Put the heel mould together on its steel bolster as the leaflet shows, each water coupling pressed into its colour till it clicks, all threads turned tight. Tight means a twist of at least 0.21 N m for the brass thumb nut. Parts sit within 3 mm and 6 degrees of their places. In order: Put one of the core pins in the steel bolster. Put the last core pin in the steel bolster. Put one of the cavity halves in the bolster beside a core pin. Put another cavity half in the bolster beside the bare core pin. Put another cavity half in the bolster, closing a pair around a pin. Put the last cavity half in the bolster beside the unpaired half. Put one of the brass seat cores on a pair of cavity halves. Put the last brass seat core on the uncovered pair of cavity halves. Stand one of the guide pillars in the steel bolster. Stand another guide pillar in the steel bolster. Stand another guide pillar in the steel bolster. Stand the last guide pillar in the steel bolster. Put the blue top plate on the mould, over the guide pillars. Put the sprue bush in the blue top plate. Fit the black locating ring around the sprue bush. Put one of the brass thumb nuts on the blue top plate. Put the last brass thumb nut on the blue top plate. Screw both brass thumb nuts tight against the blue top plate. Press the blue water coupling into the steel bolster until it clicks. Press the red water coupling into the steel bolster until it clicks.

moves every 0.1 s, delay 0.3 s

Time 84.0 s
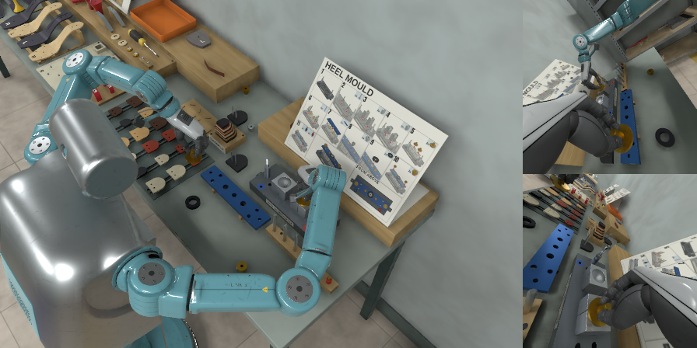C551 R529771447499600502482498598008t515534624i524556626m506557625e516738357 L450753472500600500405500533007t516467624i524444626m506447625e370720523

R500499500t500498500i499502500m500502500 L541500494e537494492
Rt500498500i499503500m500502499 L549507493
R500498500t500498500i500503500m500503500 L550509494
R499492500t500493500i500510500m500509500 L549510494
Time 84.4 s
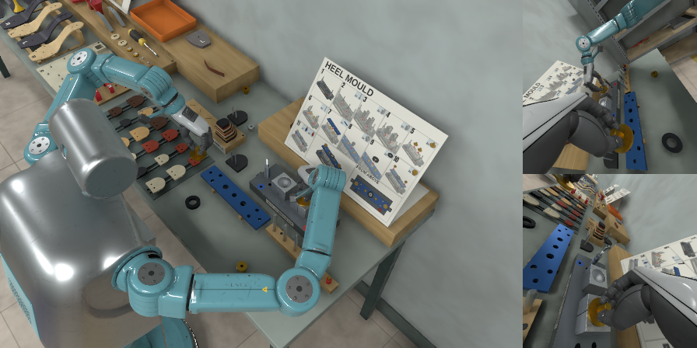C551 R529771447499600502482498598011t515532625i524557626m507558626e516738357 L456749472500600500406500533007t516467624i524444626m506447625e376718521

R499485499m500509500 L549510494
R499479497500499500500 L550510493t502488496m500502499
R498475493500498500500 L550510494
R495473480500494500500 L550510494e537503473
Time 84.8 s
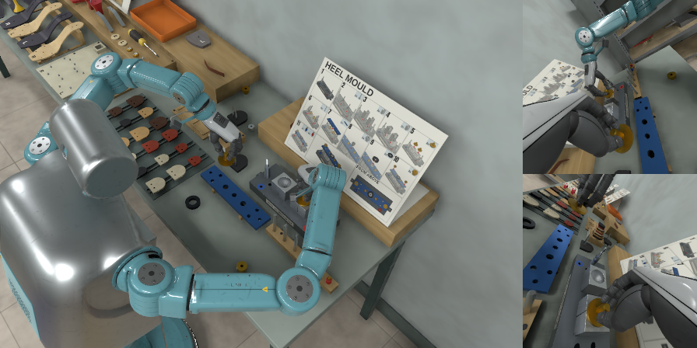C551 R529770448499600502482498598018t515529625i524562626m507562626e516737357 L477753469499600500406499533007t516467624i524444626m506447625e394718516

R492472466499490500500 L549511494
R490473457499487500500e498489471 L547514494
R488476455500486500500e497490469 L542519494
R487478454500486500500e496492470 L527522497
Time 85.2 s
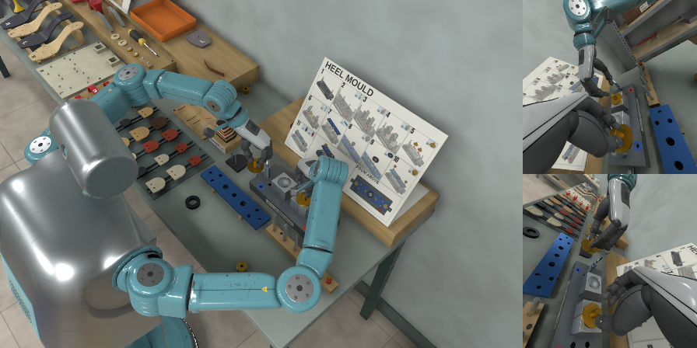C551 R528760444499600502478498597030t515524624i523569626m507569625e516734355 L497757466499600499406499533007t515467624i524444626m506447625e411720505

R488479453499486500500e495494472 L513521499
R488478453499486500500e494493474 L504512501
R487478453499486500500 L500504499
R488481454499486500500 L500500500
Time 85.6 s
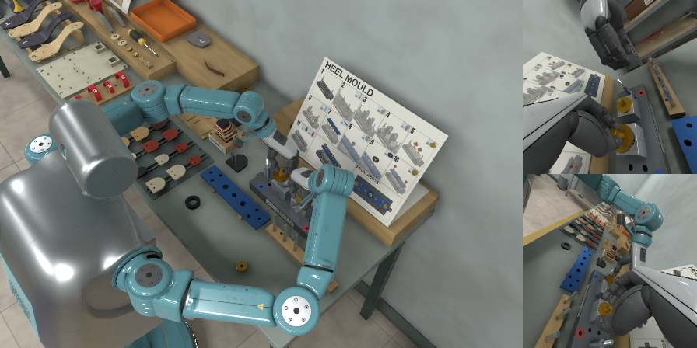C551 R523749425499600502460498591030t515524624i523569626m507569625e515730342 L514765463499600500406499533007t515467624i524444626m506447625e423725492

R489486457499487500500 Lt501489497
R492498470499490500500
R496508484
R498508494499498500500
